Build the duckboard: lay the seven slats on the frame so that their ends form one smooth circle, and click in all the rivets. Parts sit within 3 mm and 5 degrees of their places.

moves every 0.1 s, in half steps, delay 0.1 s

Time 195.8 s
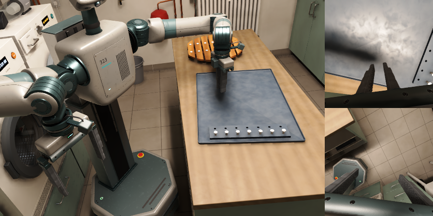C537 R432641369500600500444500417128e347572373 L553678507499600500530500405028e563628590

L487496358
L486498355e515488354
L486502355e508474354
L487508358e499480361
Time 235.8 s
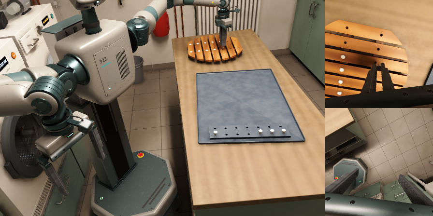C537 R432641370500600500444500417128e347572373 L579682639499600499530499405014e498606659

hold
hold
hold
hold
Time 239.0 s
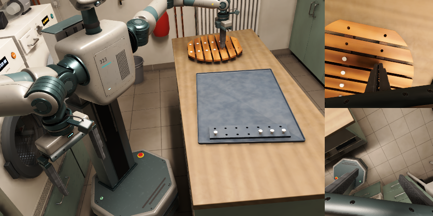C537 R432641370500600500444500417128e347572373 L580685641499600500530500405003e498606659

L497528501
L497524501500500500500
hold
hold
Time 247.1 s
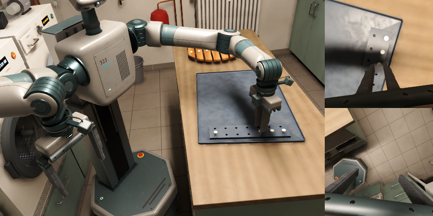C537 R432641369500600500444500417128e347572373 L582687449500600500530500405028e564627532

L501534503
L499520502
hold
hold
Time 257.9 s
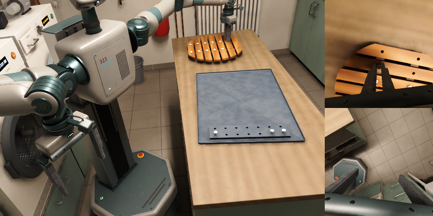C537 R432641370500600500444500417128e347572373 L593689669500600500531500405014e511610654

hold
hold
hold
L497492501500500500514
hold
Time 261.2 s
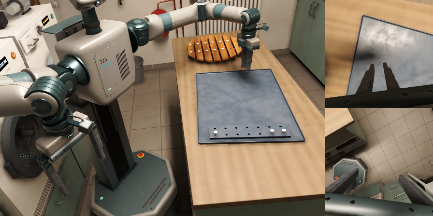C537 R432641369500600500444500417128e347572373 L593678550500600500531500405028e548619622

L499496358500502500500
L500496359
L500498359e552506377
L497498360e545502377
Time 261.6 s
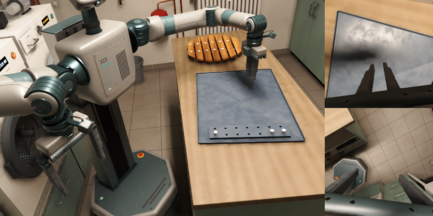C537 R432641369500600500444500417128e347572373 L593678526500600500530500405028e558622603

L497498360
L497496360
L499498361
L500498359
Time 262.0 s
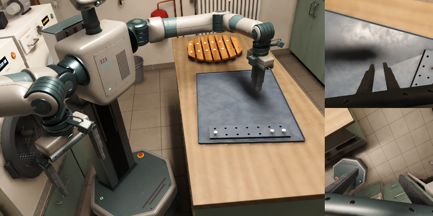C537 R432641369500600500444500417128e347572373 L593678503499600501530501405028e565622582

L500498359
L497498360
L499502361498500499500
L499506361
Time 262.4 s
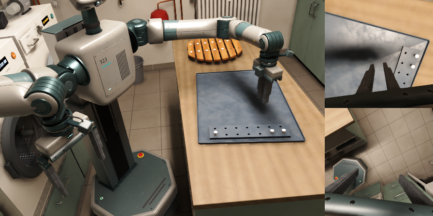C537 R432641369500600500444500417128e347572373 L593677482499600501530501405028e568622559

L500516366
L500530375
L499542398
L500548432
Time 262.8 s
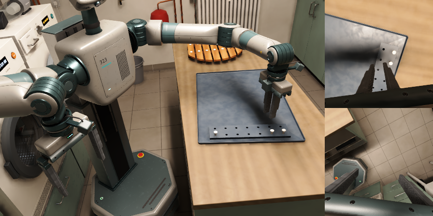C537 R432641369500600500444500417128e347572373 L593679459499600501530501405028e565622536

L500540465
hold
L500510500
hold
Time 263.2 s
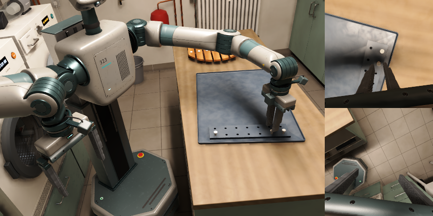C537 R432641369500600500444500417128e347572373 L593687447499600500530501405028e563625527

hold
hold
hold
hold
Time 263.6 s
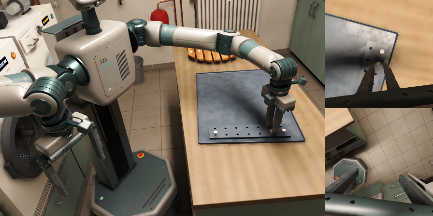C537 R432641369500600500444500417128e347572373 L593687447500600500530500405028e563625527

L500498504
L500498507
hold
hold
hold
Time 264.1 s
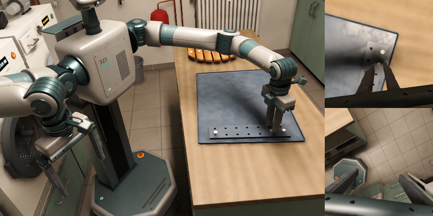C537 R432641369500600500444500417128e347572373 L593687448500600500530500405028e563625528

hold
L499518502
L501536503
L501540503
L502528501
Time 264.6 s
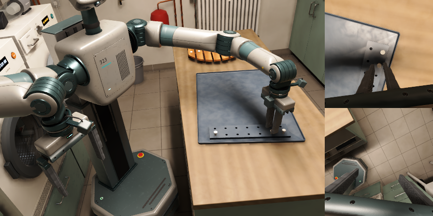C537 R432641369500600500444500417128e347572373 L593691448500600500530500405028e563627527

hold
hold
hold
L498498503500500500472
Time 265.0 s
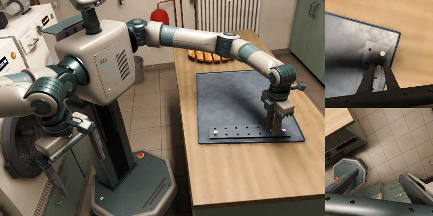C537 R432641369500600500444500417128e347572373 L593693448500600500530500405028e562629527

hold
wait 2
L501496503
L501482503
L500462507
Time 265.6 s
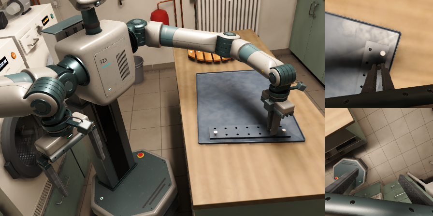C537 R432641369500600500444500417128e347572373 L593693448500600500530500405014e562629527

L497436524
L498422548
L498426583
L499444612
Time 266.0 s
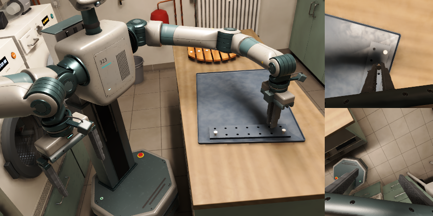C537 R432641369500600500444500417128e347572373 L593684452500600500530500405014e564625531

L498468633
L496484639
L496494643
L496498643
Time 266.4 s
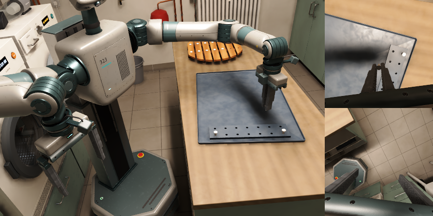C537 R432641369500600500444500417128e347572373 L593678472501600500530499405014e567623550

L495500645
L495502645
L498500644
L498500644
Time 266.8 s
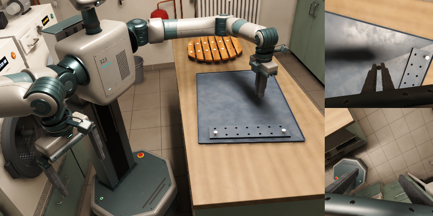C537 R432641369500600500444500417128e347572373 L593678493500600500530500405014e567623573

L496500643
L497500642
L497498642e455484618
L497498642
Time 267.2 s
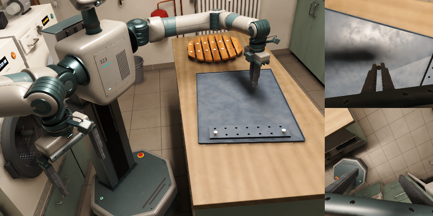C537 R432641369500600500444500417128e347572373 L593678519500600500530500405014e562623595

L495500641
L495500641
L497500642
L497498642
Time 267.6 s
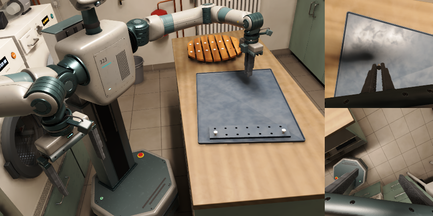C537 R432641369500600500444500417128e347572373 L593679542500600500530500405014e553621614

L497498642
L495498641
L494500642
L495498641
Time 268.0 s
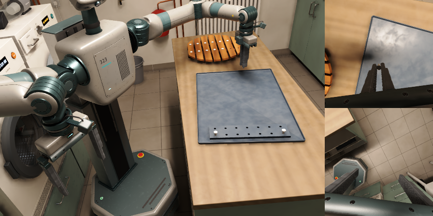C537 R432641370500600500444500417128e347572373 L593679566500600500530500405014e541618630

L497498642
L497498642
L495498641
L495498641
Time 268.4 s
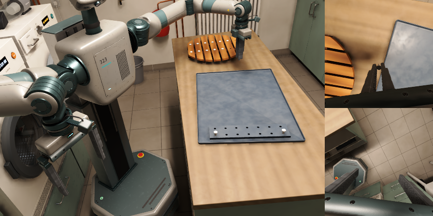C537 R432641370500600500444500417128e347572373 L593679589499600500530500405014e529614642

L495498641
L495498641
L495500641e447488533
L495504641
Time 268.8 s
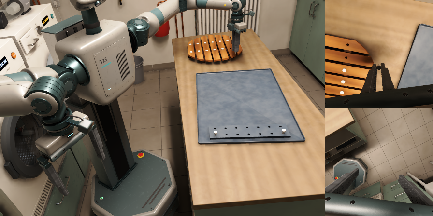C537 R432641370500600500444500417128e347572373 L592679609499600500530500405014e518611650

L498506635
L497512627
L496518601
L496522571
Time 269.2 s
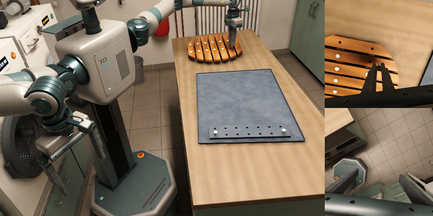C537 R432641370500600500444500417128e347572373 L592680634499600499530500405014e511609654

L497516538
hold
hold
L497498501
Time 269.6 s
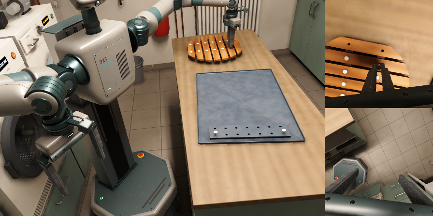C537 R432641370500600500444500417128e347572373 L592683641499600500530500405014e509608655

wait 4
L498496496
L496496495498500499500
hold
hold
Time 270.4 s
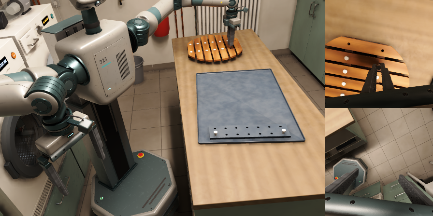C537 R432641370500600500444500417128e347572373 L592683641500600500530500405014e509608655

hold
hold
L498502499
L497506498
L497512498
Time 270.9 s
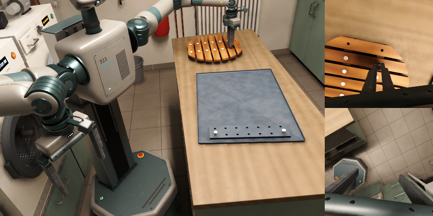C537 R432641370500600500444500417128e347572373 L592683641500600499530499405014e508608655

L497514498
L498518499
L498516499
L497512501
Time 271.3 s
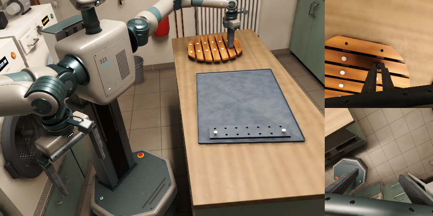C537 R432641370500600500444500417128e347572373 L592686640500600499530499405014e509608655

L497504501501500498500
hold
hold
hold
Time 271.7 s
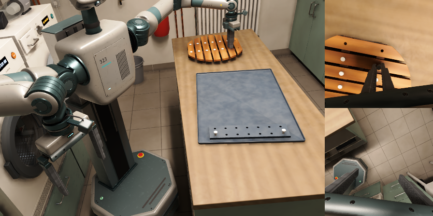C537 R432641370500600500444500417128e347572373 L592688640500600500530500405014e509608655

L497500501500500500510
L497498501500500500508
L500486500
L500472500
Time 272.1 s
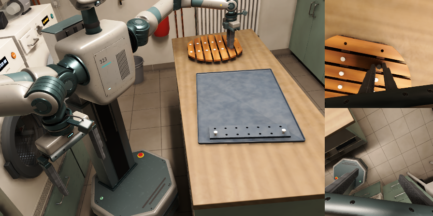C537 R432641370500600500444500417128e347572373 L592688640500600500530500405022e508608655

L500470500
L500480500500500500485
hold
L498500499
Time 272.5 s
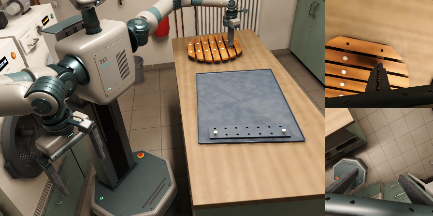C537 R432641370500600500444500417128e347572373 L592684641500600500530500405003e508608655

L498510499
L497520501
L497530501
L497534501
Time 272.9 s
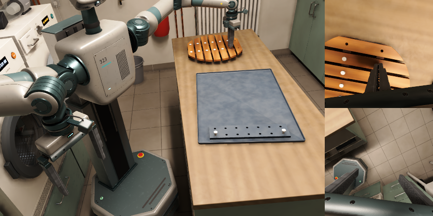C537 R432641370500600500444500417128e347572373 L592686640500600500530500405003e509608655

L497530501
Le506512499
L497518501
hold
